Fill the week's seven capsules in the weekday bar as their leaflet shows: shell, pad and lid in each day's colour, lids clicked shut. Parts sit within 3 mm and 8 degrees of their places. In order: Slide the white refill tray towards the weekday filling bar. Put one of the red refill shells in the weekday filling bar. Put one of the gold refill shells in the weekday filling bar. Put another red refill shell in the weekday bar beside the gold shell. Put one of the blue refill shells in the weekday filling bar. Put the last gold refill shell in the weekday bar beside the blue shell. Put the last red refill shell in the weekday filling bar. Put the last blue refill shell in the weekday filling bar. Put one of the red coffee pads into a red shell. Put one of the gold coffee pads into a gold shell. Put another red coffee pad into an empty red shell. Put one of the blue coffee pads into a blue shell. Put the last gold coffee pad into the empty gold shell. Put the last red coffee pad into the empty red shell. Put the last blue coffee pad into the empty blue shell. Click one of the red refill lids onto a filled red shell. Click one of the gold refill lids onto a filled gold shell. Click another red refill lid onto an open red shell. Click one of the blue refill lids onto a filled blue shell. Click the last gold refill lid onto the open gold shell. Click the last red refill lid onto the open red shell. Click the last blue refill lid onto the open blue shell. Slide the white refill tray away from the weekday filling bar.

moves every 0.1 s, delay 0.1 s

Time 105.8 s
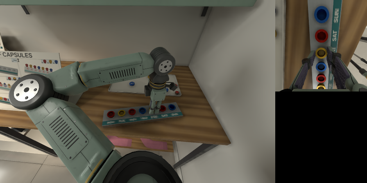C545 R515601318500600500512500401034e429553294 E506545

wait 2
R501494501
R503488503
R512487510500496500500
R523490518500492500500
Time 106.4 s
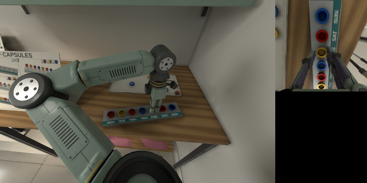C545 R516598319500600501513500401034e431550296 E506545

R533495528500488500500
R540498534500486500500
R543499536500485500500e543498536
R543499536501484500500e544507536
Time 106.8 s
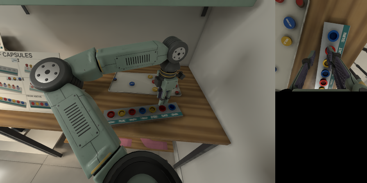C545 R531595331500600500531500405034e447545308 E506545

R543501536501484500500e544504530
R543502536501485500500
R538505531501487499500
R532507526501488499500
